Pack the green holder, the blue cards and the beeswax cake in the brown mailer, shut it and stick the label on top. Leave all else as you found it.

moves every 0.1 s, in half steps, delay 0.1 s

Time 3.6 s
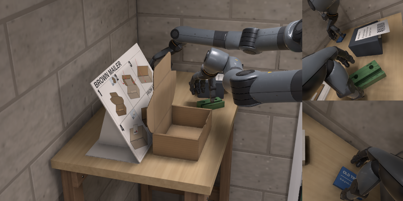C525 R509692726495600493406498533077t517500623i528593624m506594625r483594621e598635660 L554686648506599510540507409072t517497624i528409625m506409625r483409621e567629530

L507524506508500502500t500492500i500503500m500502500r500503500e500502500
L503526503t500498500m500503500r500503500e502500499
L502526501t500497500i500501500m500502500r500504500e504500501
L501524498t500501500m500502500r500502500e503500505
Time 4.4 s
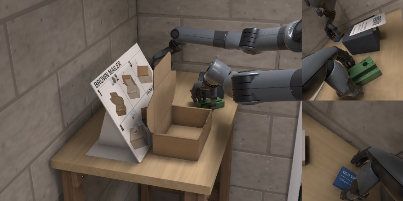C525 R509692726495600493406498533077t517500623i528593624m506594625r483594621e598635660 L555694649505599513540510409059t517489624i527414625m506414625r484414621e568629532

Lt500497500i500502500m500505500r500505500
Lt500489500i499507500m500510500r501511500
Li499510500m500512500r501512500
Lt500491500i499511500m500505500r500505500
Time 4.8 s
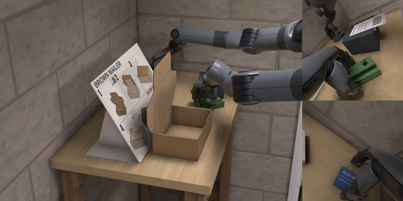C525 R509692726495600493406497533077t517500623i528593624m506594625r483594621e598635660 L555694649505599513540510409047t517485624i527420625m506422625r485422621e568629532

Lt500499500i500499500m500500499r500501500
Lt500493499i500499499m500500499r500501500
Lt500488498i500502499m500502499
Lt500487498i500505499m500504499
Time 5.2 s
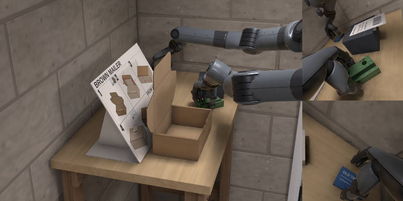C525 R509692726495600493406497533077t517500623i528593624m506594625r483594621e598635660 L555694649505599513540510409047t517484624i527420625m506421624r485422621e568629532

Lt500487498i499508499m500506499
Lr500503499
Lt500487498
hold
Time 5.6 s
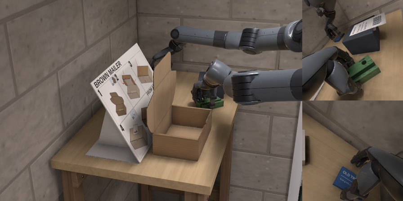C525 R509692726495600493406497533077t517500623i528593624m506594625r483594621e598635660 L555694649505599513540510409046t517484624i526421624m506422624r485423621e568629532

Lr500502500
L498486493e490484491
L494464482502498501500e474462481
L491446465502494501500e463466457
L485432447502490501500e458478439
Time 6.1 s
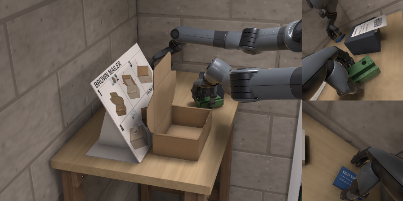C525 R509692726495600493406498533077t517500623i528593624m506594625r483594621e597635660 L554689647504599514541511410046t517484624i526421624m506422624r485422621e563624527

L477430430502482499500e456476422
L472438416502476499500
L469448411502472499500
L466456409503470497500
